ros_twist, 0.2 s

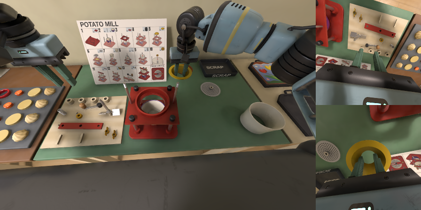R 601 -140 109, 0 -1 -100, 0 100 -1, 29. L 450 264 224, -1 -1 -100, 0 100 -1, 31. Base. Head -4 56. Camera 193 -5 453, 55 -4 -83, -7 -100 0

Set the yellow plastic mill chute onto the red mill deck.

right_twist: {linear: {x: -0.130, y: 0.103, z: 0.174}, angular: {x: 0.00, y: 0.00, z: 0.00}}
right_gripper: {position: 0.031}
left_twist: {linear: {x: 0.000, y: 0.000, z: 0.000}, angular: {x: 0.00, y: 0.00, z: 0.00}}
left_gripper: {position: 0.031}
cmd_vel: {linear: {x: 0.000, y: 0.000}, angular: {z: 0.00}}
head: {pan: 0.00, tilt: 0.00}
